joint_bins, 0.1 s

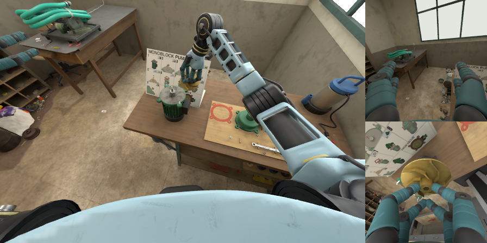R joints 70 9 -40 59 -120 103 5, 599 -62 293, 2 31 -95, -86 -47 -17, 18, tips 19 -17 129, 19 17 130, -19 5 131, -19 -4 131. L joints -7 47 47 137 -128 60 -83, 478 426 527, 100 4 -7, 3 -99 -14, 112, tips 19 66 131, 19 -66 131, -19 -66 131, -19 66 131. Torso joints 768. Base. Camera 124 -4 674, 53 -4 -85, -8 -100 0

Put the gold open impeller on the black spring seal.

131 119 129 116 127 122 147 7 128 128 128 128 128 128 128 128 128 128 128 128 128 128 128 128 128 128 128 255 128 128 128 128 128 128 128 128 128 128 128 128 128 128 128 128
